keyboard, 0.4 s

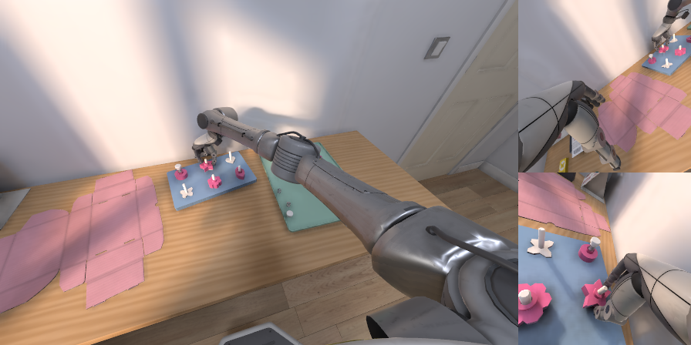R -226 555 627, 3 100 -2, -99 3 15, 21, tips 14 22 134, 16 69 135, 7 48 68, -11 46 60. L -564 270 105, 0 100 0, 26 0 -97, 104, tips 9 10 133, 25 -112 135, 7 -113 135, -11 -113 131. Base. Head -15 44. Camera 595, 0 70 71, 100 0 0

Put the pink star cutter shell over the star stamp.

R> d1 f4 x15
